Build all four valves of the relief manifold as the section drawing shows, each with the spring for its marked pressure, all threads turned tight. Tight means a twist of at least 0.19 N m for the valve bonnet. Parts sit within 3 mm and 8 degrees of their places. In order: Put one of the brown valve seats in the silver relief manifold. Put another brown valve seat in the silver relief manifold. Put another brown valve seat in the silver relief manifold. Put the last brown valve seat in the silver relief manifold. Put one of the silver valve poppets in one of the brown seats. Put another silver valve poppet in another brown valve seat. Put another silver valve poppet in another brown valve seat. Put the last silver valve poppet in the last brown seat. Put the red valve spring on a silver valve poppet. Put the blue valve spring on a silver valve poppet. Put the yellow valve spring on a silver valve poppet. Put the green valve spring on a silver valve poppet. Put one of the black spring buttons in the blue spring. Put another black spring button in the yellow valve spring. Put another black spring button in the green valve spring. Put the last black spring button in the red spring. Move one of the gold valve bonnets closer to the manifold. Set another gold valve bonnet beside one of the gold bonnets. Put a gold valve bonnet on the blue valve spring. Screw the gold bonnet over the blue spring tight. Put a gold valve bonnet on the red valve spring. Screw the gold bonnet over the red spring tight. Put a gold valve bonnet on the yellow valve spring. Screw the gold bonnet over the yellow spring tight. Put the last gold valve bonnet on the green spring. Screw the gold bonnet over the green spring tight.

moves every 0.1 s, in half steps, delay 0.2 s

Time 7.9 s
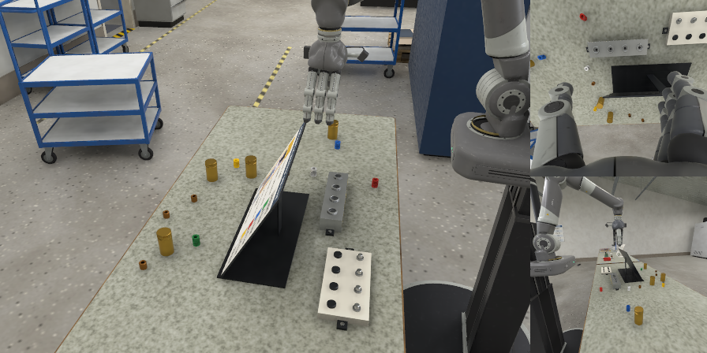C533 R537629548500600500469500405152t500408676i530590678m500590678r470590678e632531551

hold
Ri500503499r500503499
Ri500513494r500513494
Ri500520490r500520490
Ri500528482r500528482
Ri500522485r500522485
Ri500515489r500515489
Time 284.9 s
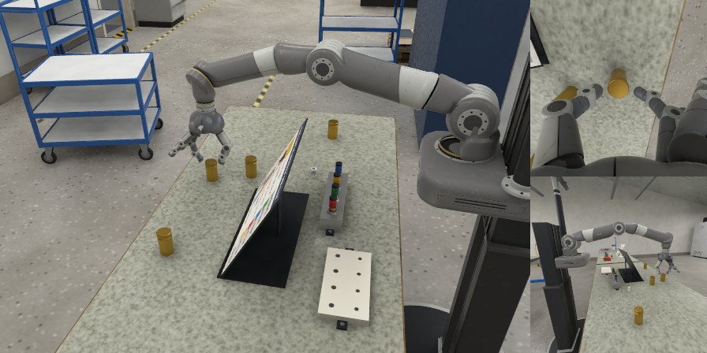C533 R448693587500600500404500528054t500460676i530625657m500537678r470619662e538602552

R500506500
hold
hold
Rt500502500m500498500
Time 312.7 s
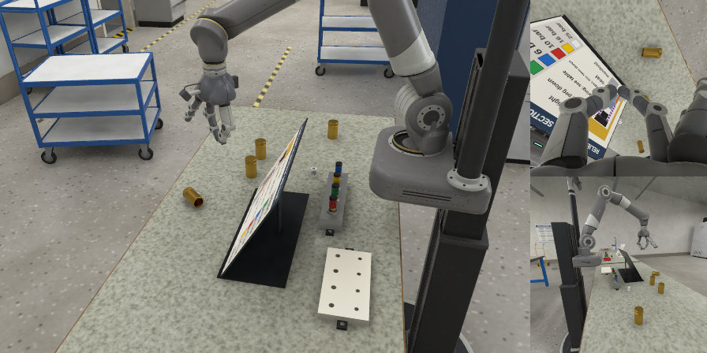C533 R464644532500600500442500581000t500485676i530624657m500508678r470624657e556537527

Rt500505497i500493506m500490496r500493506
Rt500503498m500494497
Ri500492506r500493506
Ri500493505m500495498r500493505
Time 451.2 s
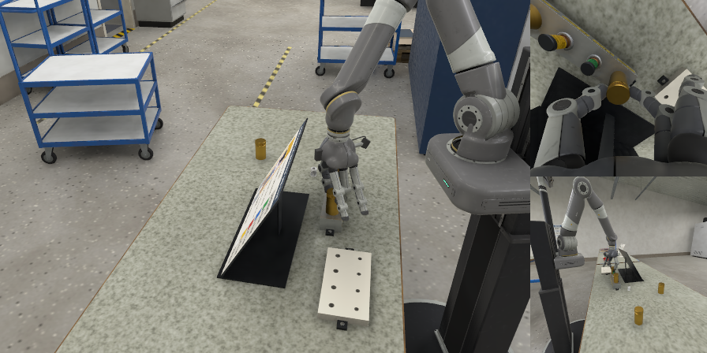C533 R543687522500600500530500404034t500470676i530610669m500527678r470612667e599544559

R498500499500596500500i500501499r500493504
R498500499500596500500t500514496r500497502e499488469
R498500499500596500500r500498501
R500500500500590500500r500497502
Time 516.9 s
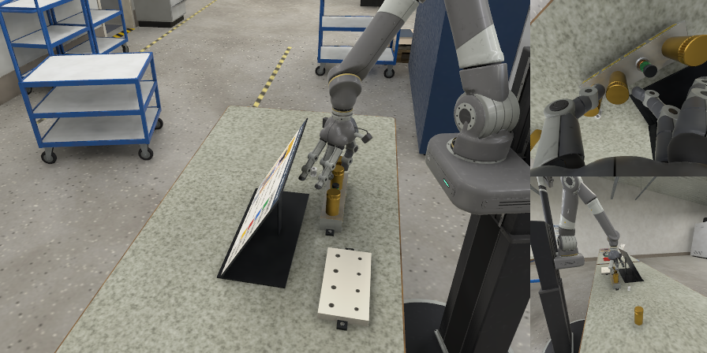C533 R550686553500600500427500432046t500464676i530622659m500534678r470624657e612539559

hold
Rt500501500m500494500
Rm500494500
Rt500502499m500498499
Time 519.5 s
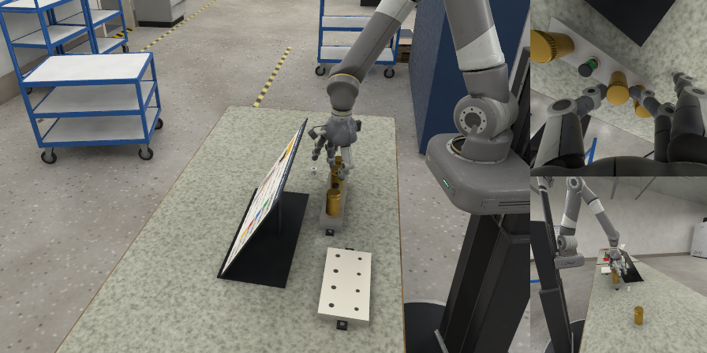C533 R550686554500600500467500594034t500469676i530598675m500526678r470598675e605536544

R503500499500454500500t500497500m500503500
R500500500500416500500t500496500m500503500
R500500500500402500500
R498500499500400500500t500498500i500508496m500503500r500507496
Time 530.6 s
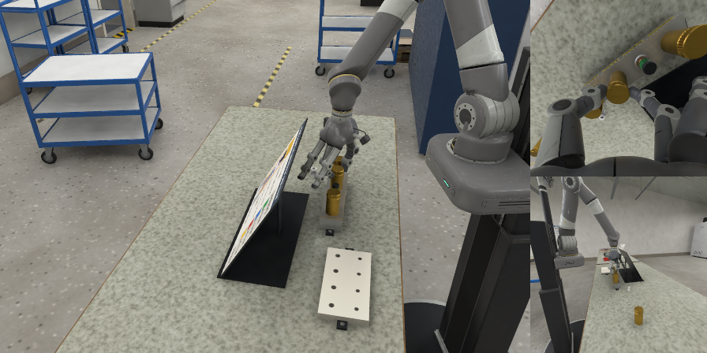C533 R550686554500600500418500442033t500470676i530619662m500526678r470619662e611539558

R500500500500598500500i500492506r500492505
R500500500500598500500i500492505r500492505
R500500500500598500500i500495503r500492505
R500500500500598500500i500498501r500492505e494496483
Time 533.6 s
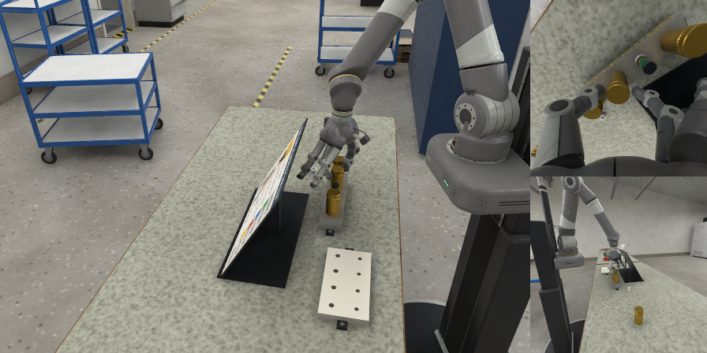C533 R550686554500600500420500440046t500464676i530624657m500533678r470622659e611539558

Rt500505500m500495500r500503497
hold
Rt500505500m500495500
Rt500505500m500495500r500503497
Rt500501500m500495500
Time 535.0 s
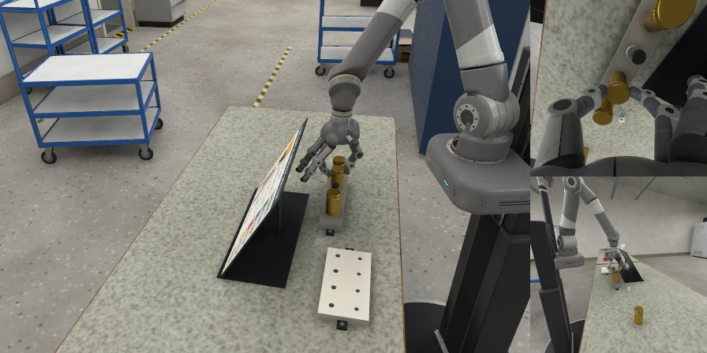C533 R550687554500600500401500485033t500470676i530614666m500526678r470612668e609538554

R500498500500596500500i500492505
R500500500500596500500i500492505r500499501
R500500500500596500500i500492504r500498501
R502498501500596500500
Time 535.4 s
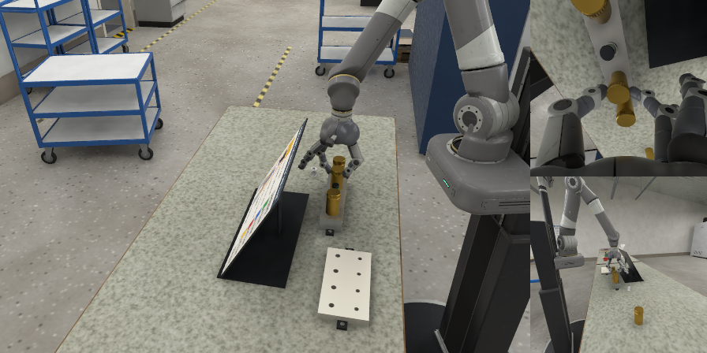C533 R550687554500600500413500549033t500470676i530606671m500527678r470608670e607537549

R502500501500574500500
R500500500500534500500i500496502r500498501
R500498500500508500500r500497502
hold
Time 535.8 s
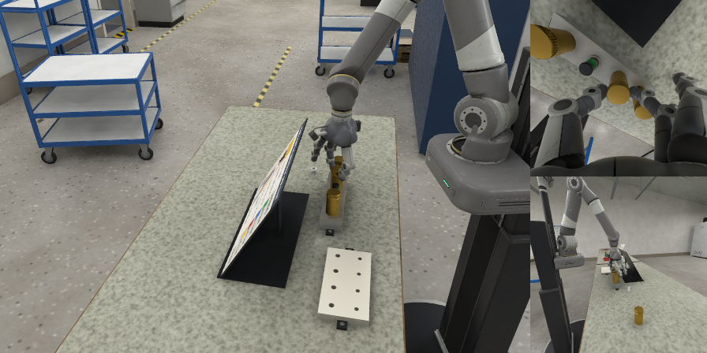C533 R550687554500600500465500594033t500470676i530598675m500527678r470605672e605536544

hold
Rt500507498m500489497
R500500500500498500500t500499500i500501499m500499500r500501499
Rt500498500m500501500
R500500500500492500500t500497500m500503500
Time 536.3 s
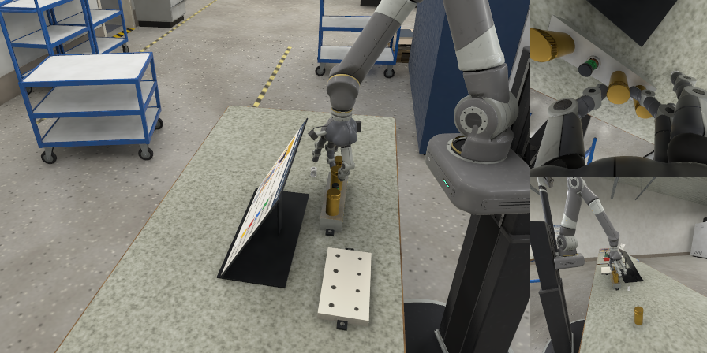C533 R550687554500600500466500594034t500470676i530594677m500527678r470603674e605536544

R500500500500458500500t500497500i500501500m500504500
R500500500500424500500t500496500i500509496m500505500r500507496e510504522
R500500500500410500500i500518490r500513491
R500500500500406500500i500519489r500513491
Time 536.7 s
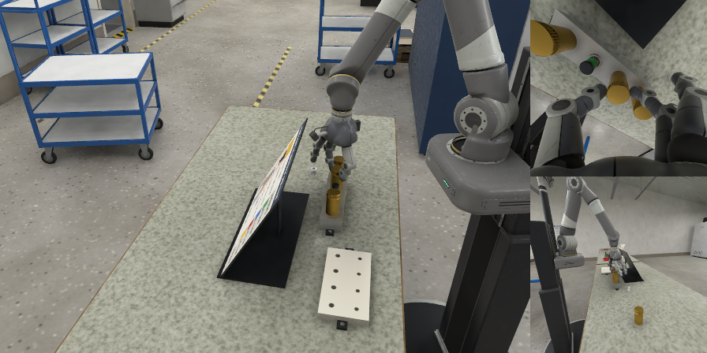C533 R550687554500600500453500588040t500467676i530596676m500530678r470604673e605536544

R499500497500406500500i500516489r500513490
R501500498498408499500i500513490r500510492
R500500500498408499500i500506495r500507494e511508529
R500500500500408500500i500509492
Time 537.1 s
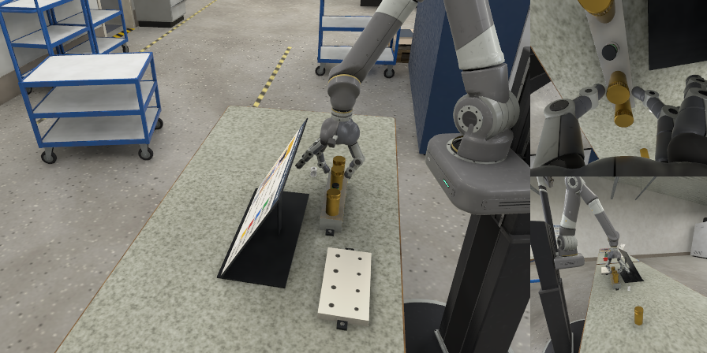C533 R550687554500600500406500535046t500464676i530616664m500534678r470617663e607537549

R500500500500408500500i500505496
R501500498500414500500i500504496r500502498e511510529
R500500500500448500500
R500500500500484500500
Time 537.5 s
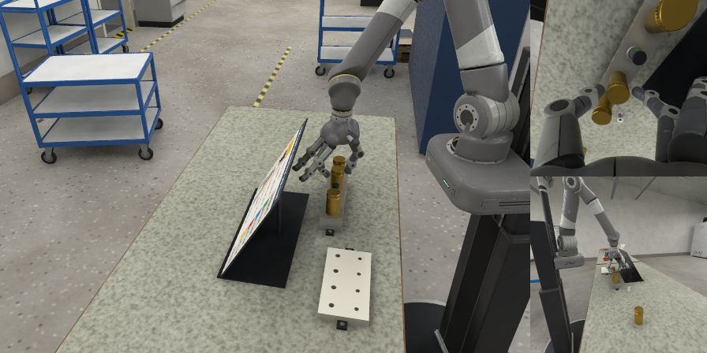C533 R550687554500600500406500465047t500464676i530622659m500534678r470623659e610539555

Ri500501499
hold
Rt500505500m500495500r500502498
Rt500506500
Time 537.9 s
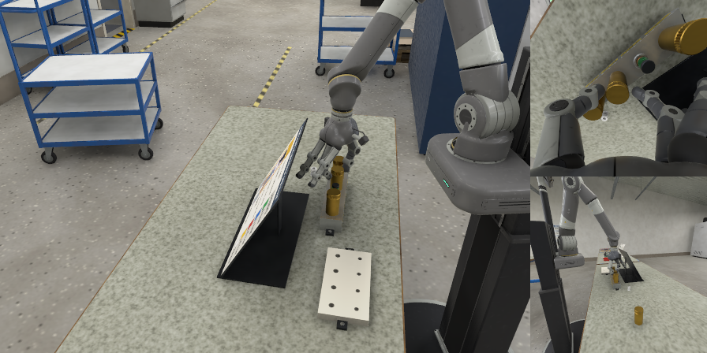C533 R550687553500600500418500443047t500464676i530625657m500534678r470623659e611539558

Rm500495500
Rt500501500m500494500
Rm500495500
Rm500499500
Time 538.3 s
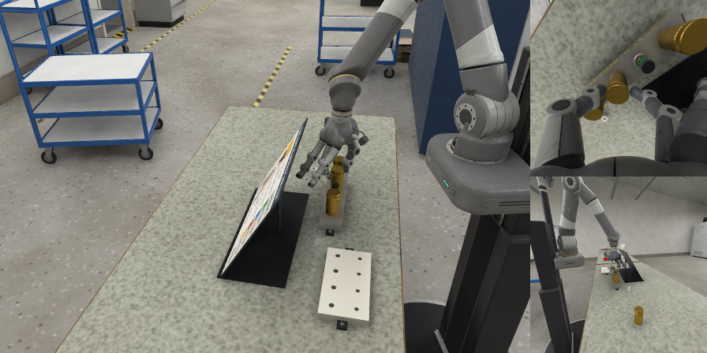C533 R550687553500600500417500444039t500467676i530625657m500529678r470622660e611539558

R500500500t500507498i500498502m500493498r500502498
Rt500513496i500493506m500486495r500498502
R500500500500506500500t500517495i500493506m500479492r500494505
R500500500500540500500i500492506r500492506
R500500500500576500500i500492506r500491506
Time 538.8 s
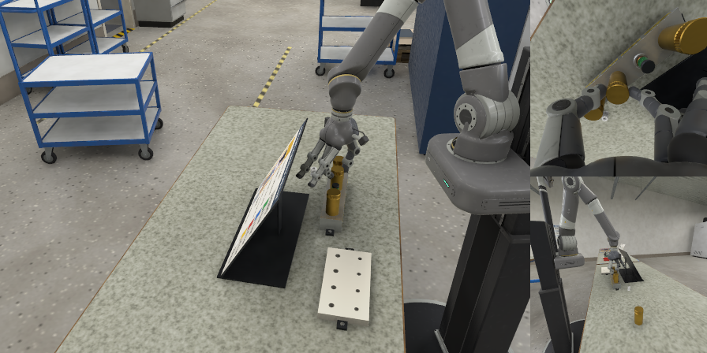C533 R550687553500600500417500444035t500468676i530623658m500527678r470621660e611539558

R500498500500592500500i500492506r500494504
R499498502500594500500i500492505r500498501
R502500501500592500500i500492505r500502499e491494481
R502498501500594500500i500492505r500503498
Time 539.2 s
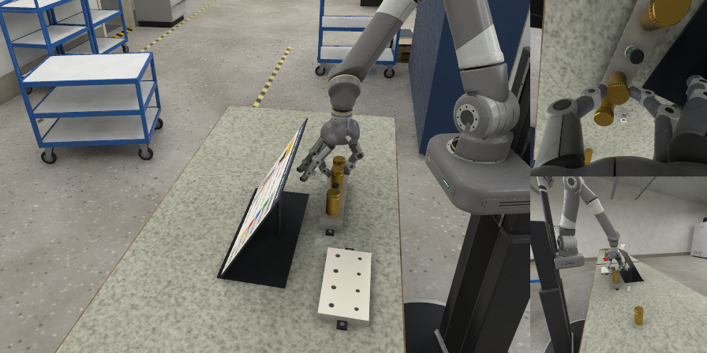C533 R550687554500600500401500490034t500470676i530613666m500526678r470607671e609538553

R502498501500594500500t500514496i500492505
R502500501500594500500i500492505m500479493
R502500501500594500500i500493504
R503498502500586500500
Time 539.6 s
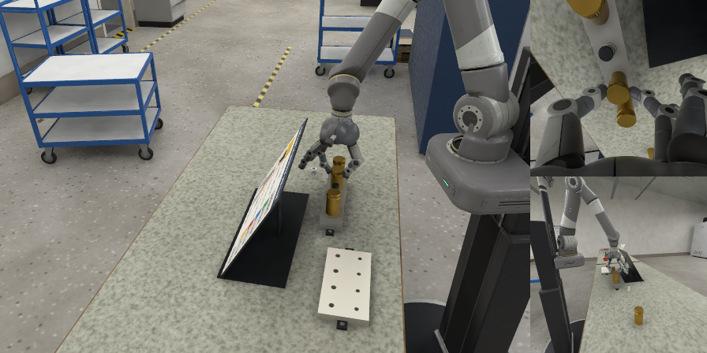C533 R550687554500600500419500558034t500470676i530604672m500527678r470605672e606536548

R503498502500552500500
R502500501500518500500
hold
hold
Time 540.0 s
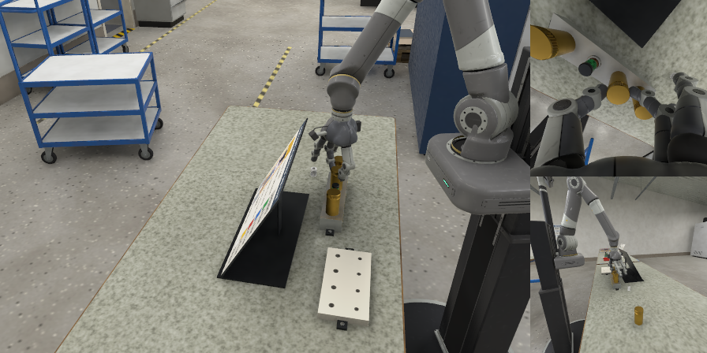C533 R550687554500600500466500594034t500470676i530598675m500527678r470605672e605536544

Rt500510497m500484495r500502498
R502498501501496498500t500504499m500494499r500501499
Rt500499500m500501500r500501500e505502508
R503500499500488500500t500498500m500502500
R503500499500452500500t500497500m500503500
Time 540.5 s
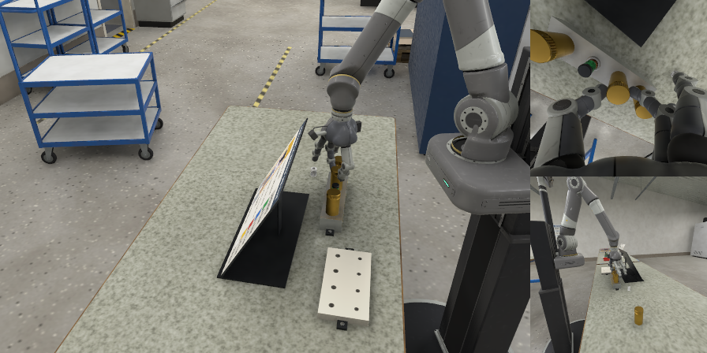C533 R550687554500600500467500594034t500469676i530597676m500527678r470602674e604536543

R500500500498414499500t500496500m500504500
R498500499498398499500i500502499m500504500
R498500499500396500500t500498500i500508496r500506497
R501500498500396500500i500516491r500512491
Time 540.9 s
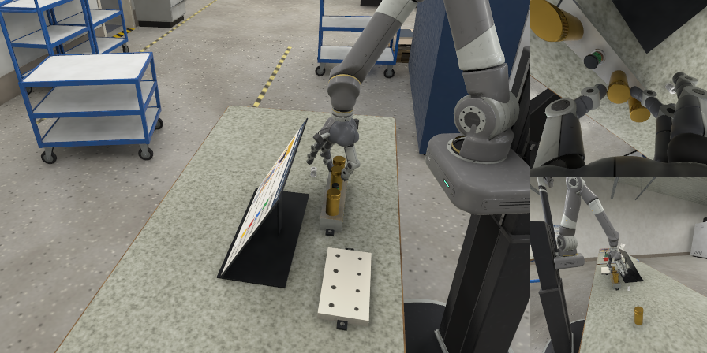C533 R550687554500600501444500583040t500467676i530597676m500530678r470604672e606536547

R501500498500396500500i500516490r500515489e512508530
R500500500500398500500i500512492
R500500500500398500500i500506495
R499500497500398500500i500506496r500505495
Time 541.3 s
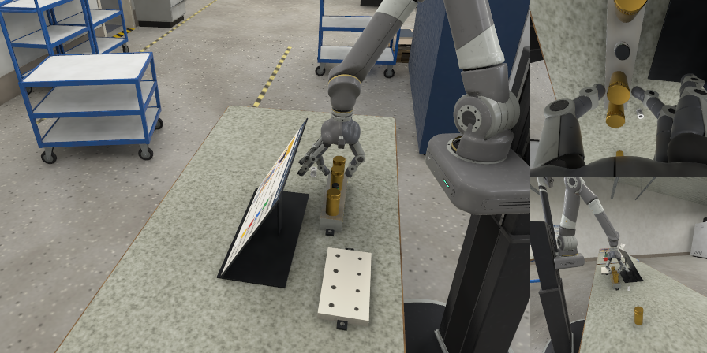C533 R550687554500600500401500516045t500465676i530608670m500533678r470611668e608538552

R499500497500404500500i500505496r500505496e512512535
R500500500500442500500i500505496r500505496
R501500503500482500500i500508493r500505496
Rr500504496
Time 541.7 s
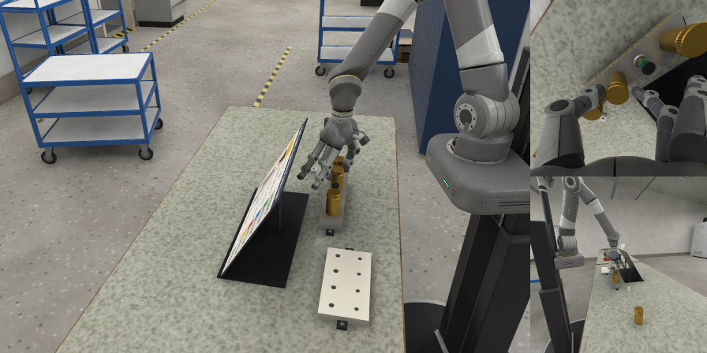C533 R550687553500600500419500441046t500465676i530616665m500533678r470620661e611540559

hold
Rt500505500m500495500r500501499
Rm500494500
Rt500505500
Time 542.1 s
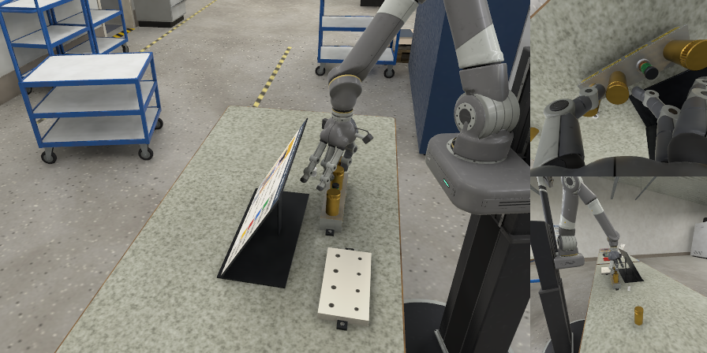C533 R550687553500600500430500428046t500465676i530622659m500533678r470623658e611540560

Rt500501500m500494500
Rm500494500
Rt500504499i500502498m500495498r500502498
Rt500510498i500499501m500488496r500499501
Rt500515496i500495504m500481493r500495504
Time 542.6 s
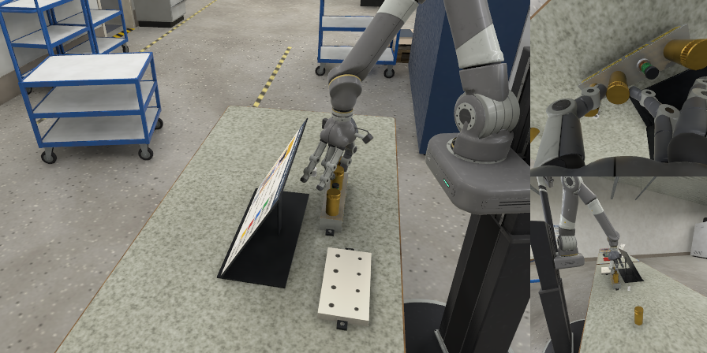C533 R550687553500600500430500429037t500467676i530623659m500527679r470623659e611540560

R500500500500506500500t500515495i500491507m500480492r500492507
R500500500500544500500t500515495i500491507m500479492r500491507
R498500499500584500500i500492506r500492506
R498498499500600500500i500492505m500478493r500492506
R499498502500604500500i500493505r500494504
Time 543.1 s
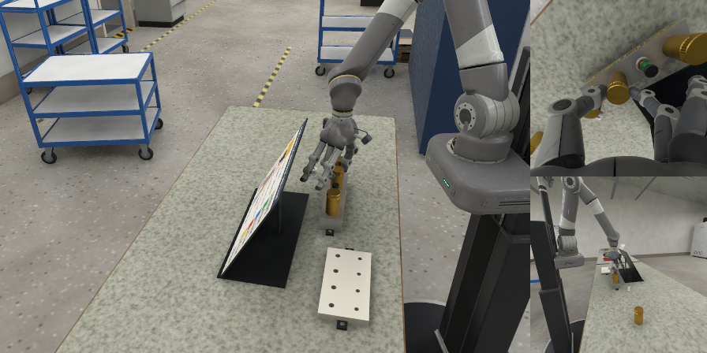C533 R550687554500600500420500440034t500470676i530615665m500527678r470615665e611539558

R499500502500604500500i500494504e491494476
R500498500500596500500i500494503r500499501
R502498501500560500500i500499501r500498501
Ri500499500r500497501
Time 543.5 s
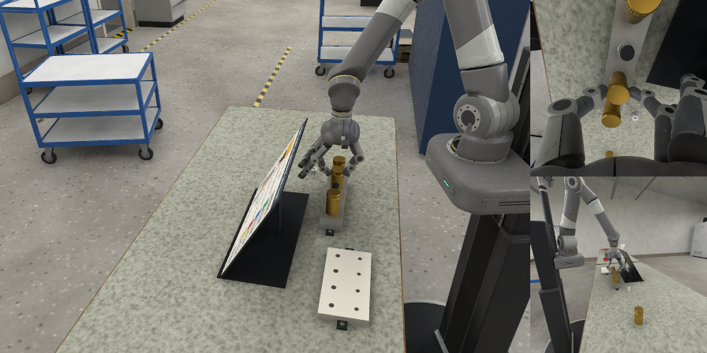C533 R550687554500600500400500505034t500470676i530608670m500526678r470608670e608538552

Ri500498501r500498501
Ri500501499r500497502
R500500500500502500500t500517495i500506496m500475491r500495502
R500500500500506500500t500522492m500466485r500497502
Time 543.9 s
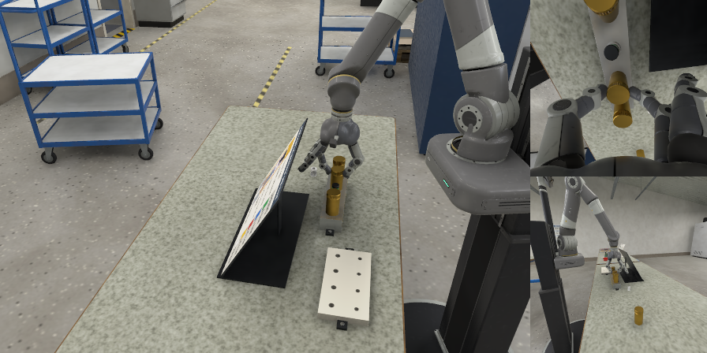C533 R550687554500600500408500540033t500470676i530602674m500526678r470604672e607537550

R502500501500514500500t500523492m500465485r500498501
R502500501500534500500r500497501
R502500501500554500500r500498500
R502500501500562500500r500498501
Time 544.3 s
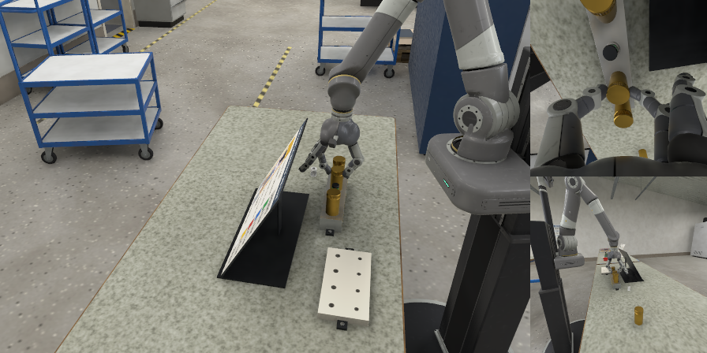C533 R550687554500600500410500544032t500470675i530602674m500526678r470602674e607537549

R502498501498558499500r500496501
R500498500498536499500
hold
hold
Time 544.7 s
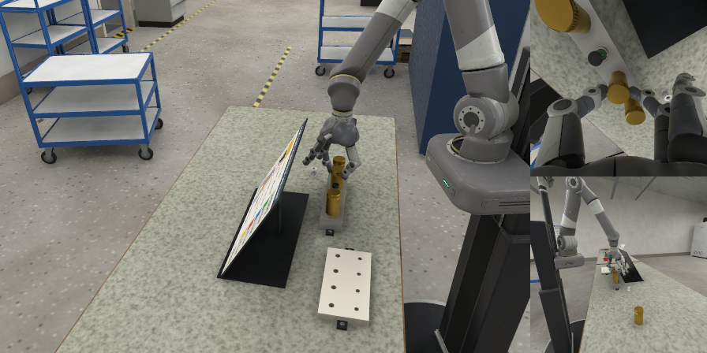C533 R550687554499600500432500573032t500471675i530603674m500526678r470599674e606536546

Rt500517495i500504497m500473490
R502500501500504500500t500506498i500502499m500490497
Rt500499500i500501500m500501500
Rt500498500m500502500
Rt500497500m500503500
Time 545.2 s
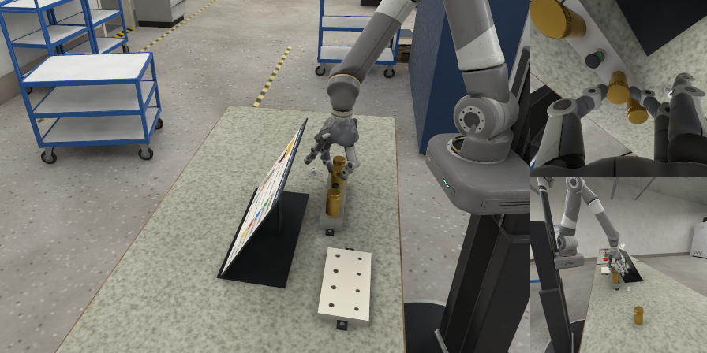C533 R550687554500600500439500579033t500470676i530602674m500527678r470594676e606536546

R500500500t500496500i500499500m500503500
Rt500491500i500511493m500509500r500513493
Rt500493500i500514491m500507500r500517491
Rt500496500i500513491r500522488
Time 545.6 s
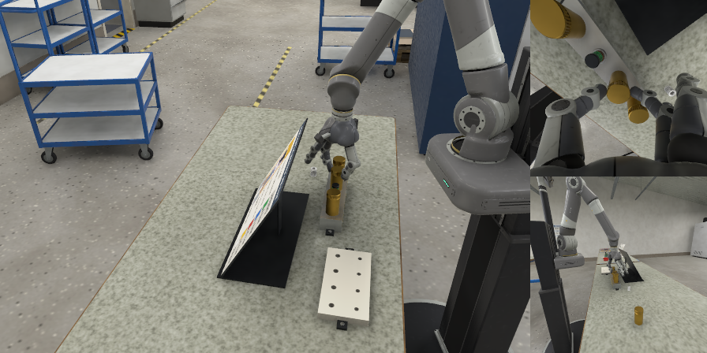C533 R550687554500600500440500580040t500467676i530603674m500530678r470594676e606536546

Ri500508494r500515490
R500498500i500508493r500513490
R500486500i500508493r500506495
R500470500r500504497
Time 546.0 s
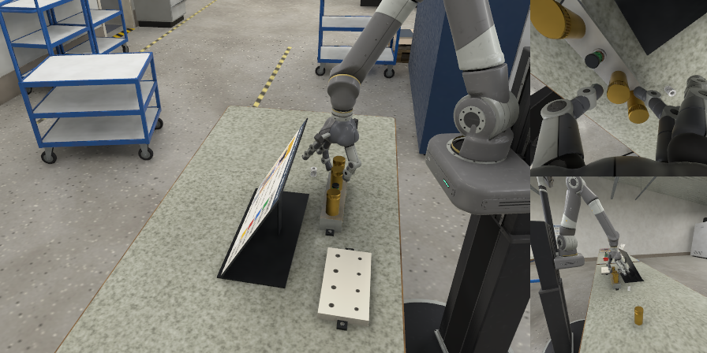C533 R550687554500600500440500580053t500461676i530615665m500537678r470614665e606536546

R501452503r500505496
R501442510r500504496
R504448533i500505496
R507462560r500503497
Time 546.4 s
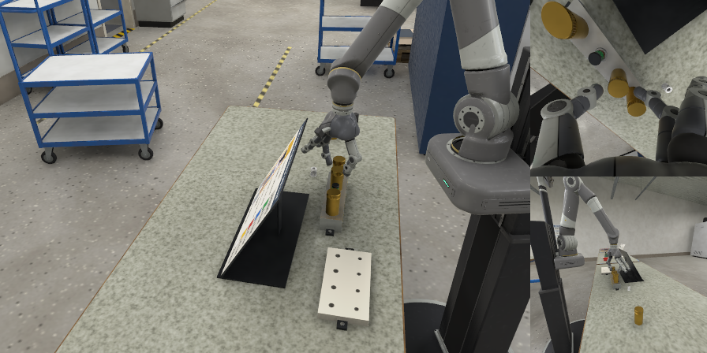C533 R550682554500600500440500580053t500461676i530620661m500537678r470621661e610534542

R509478584e514502524
R511490599501498498500r500503497
R512498605r500503497
R512502605500498500500
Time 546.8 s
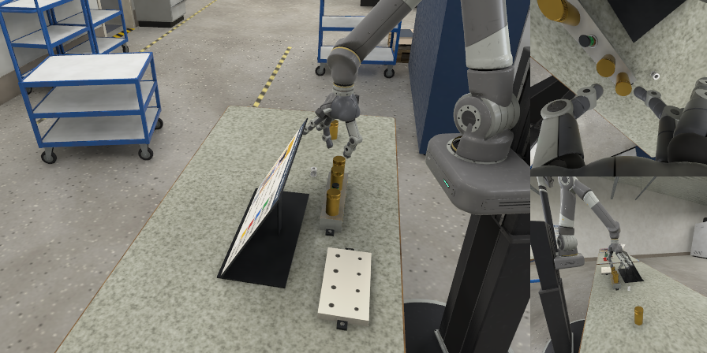C533 R551671566499600500440500580053t500461676i530624658m500537678r470621660e616532540

R512506605r500503497
R511506607
R511506607503498499500r500503497e500526558
R512506605r500503497
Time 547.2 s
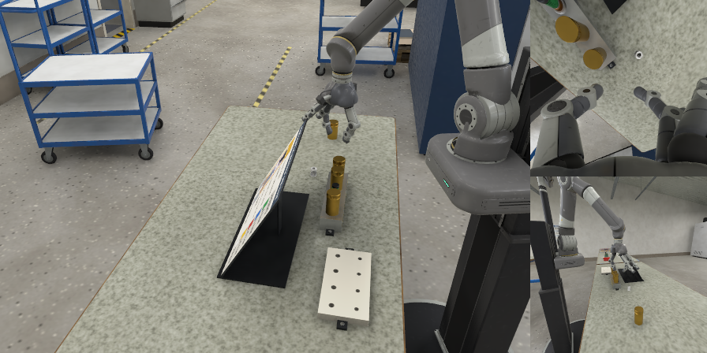C533 R554672590500600499439500579053t500461676i530625657m500537678r470619662e616535552

R512506605502498501500r500503497
R512506605r500503497
R512506605
R512506605501498498500
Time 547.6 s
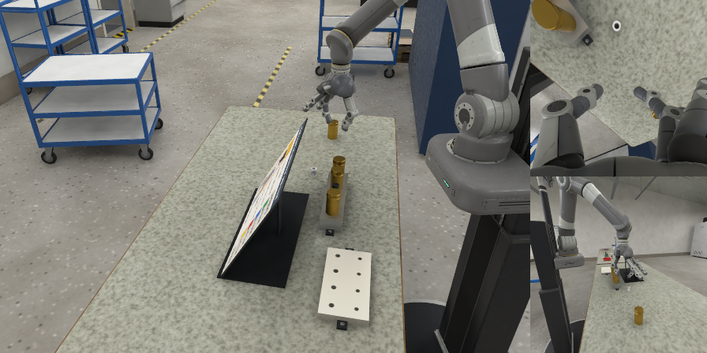C533 R556673613500600499438500578053t500461676i530625657m500537678r470617663e616542565

R511508604e502544559
R511512604502498501500r500506495
R512516602
R511522595
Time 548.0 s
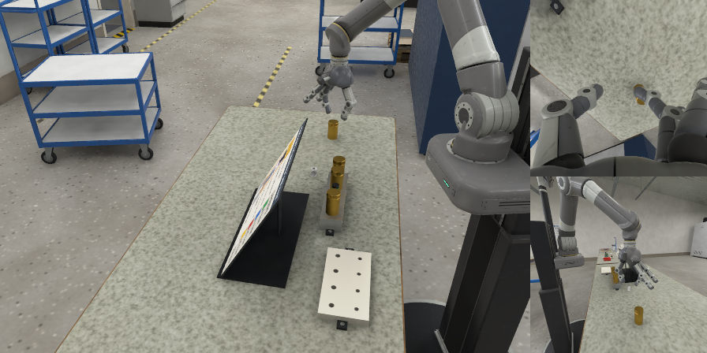C533 R559675637501600499437501577053t500461676i530625657m500537678r470615665e615551578

R507530571r500505496
R507534548r500505496
R502528524r500505496
R501522510r500504496
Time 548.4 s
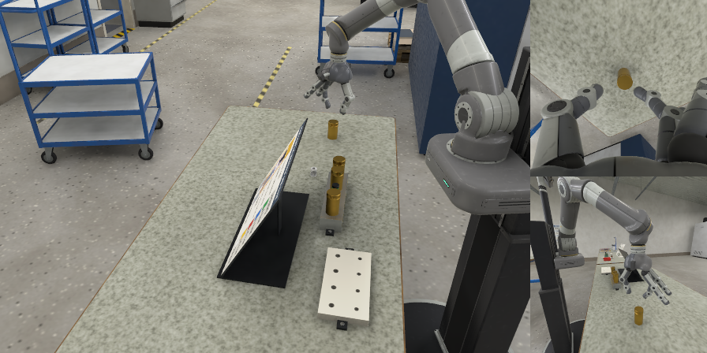C533 R561680657500600499436501577053t500461676i530625657m500537678r470619662e614562590

R499514502r500503497
R500508500
R500504500
hold
